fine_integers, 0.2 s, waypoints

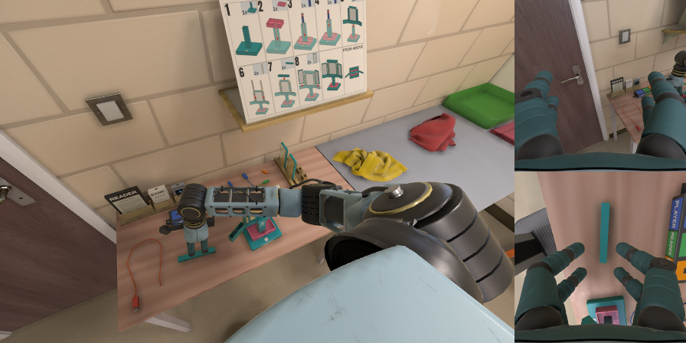R 436 -64 120, 5 18 -98, 94 -35 -1, 37, tips 19 -26 131, 19 27 131, -19 26 131, -19 -27 131. L 336 426 477, 84 -54 -7, -54 -83 -16, 112, tips 19 66 131, 19 -66 131, -19 -66 131, -19 66 131. Base. Head -39 50. Camera 112 -48 776, 50 -41 -76, -63 -78 0
43609,-6361,11999,-24812,-17204,-2189,3709,1888,-2650,13145,1857,2679,13134,-1857,2639,13137,-1857,-2670,13143,33642,42564,47696,19791,-7517,19287,11170,1857,6612,13103,1857,-6613,13101,-1857,-6613,13101,-1857,6616,13100,0,0,0,-6817,8663

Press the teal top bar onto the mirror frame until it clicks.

44688,-5136,6731,-25696,-17327,-871,3705,1889,-2652,13142,1857,2713,13126,-1857,2645,13132,-1857,-2676,13137,33653,42606,47677,19774,-7519,19290,11170,1857,6612,13103,1857,-6616,13100,-1857,-6616,13100,-1857,6616,13100,0,-2,1,-6812,8663
